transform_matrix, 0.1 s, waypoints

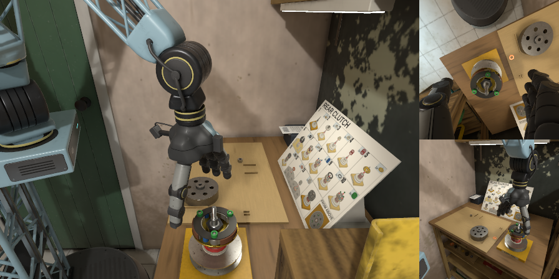R 463 -392 205, 4 2 -100, 76 64 4, 152, tips 0 -91 176, 30 90 178, 0 90 178, -30 91 178. Camera 329 -831 570, 31 83 -46, 93 -37 -4
matrix: -0.644 0.764 0.036 0.463 0.765 0.644 0.017 -0.392 -0.010 0.038 -0.999 0.205; gripper: 0.152; thumb: 0.000 -0.091 0.176; index: 0.030 0.090 0.178; middle: 0.000 0.090 0.178; ring: -0.030 0.091 0.178

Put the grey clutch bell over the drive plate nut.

matrix: -0.637 0.770 0.035 0.464 0.771 0.637 0.017 -0.390 -0.009 0.038 -0.999 0.217; gripper: 0.147; thumb: 0.000 -0.086 0.176; index: 0.030 0.082 0.178; middle: 0.000 0.082 0.178; ring: -0.030 0.084 0.178
